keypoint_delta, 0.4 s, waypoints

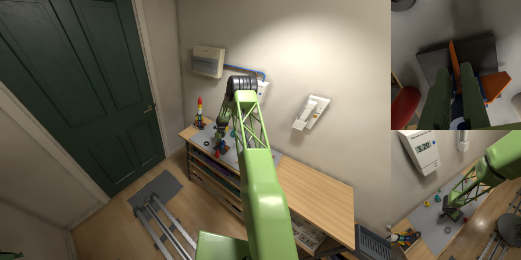R 221 864 880, 0 100 0, 67 0 74, 14. Base. Camera 931, 0 63 78, 100 0 0

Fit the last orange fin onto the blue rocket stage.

R514438490496501499506501501 B500500500
